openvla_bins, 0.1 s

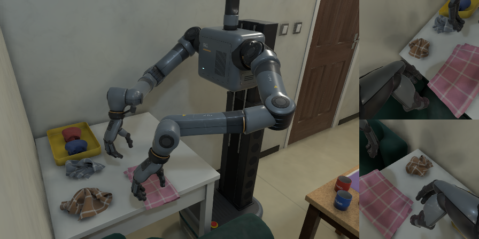R -225 124 1061, 39 75 53, -67 63 -40, 42, tips 17 18 124, 26 76 125, 6 76 124, -15 76 121. L -91 227 868, 24 79 56, 94 -33 7, 51, tips 17 -13 123, 27 -81 124, 6 -80 125, -16 -80 121. Base. Camera 1477, 0 -89 -46

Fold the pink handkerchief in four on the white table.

125 126 130 126 127 131 111 128 128 128 128 128 128 128 128 128 128 128 128 131 130 127 123 131 137 139 128 128 128 128 128 128 128 128 128 128 128 128 128 128 128
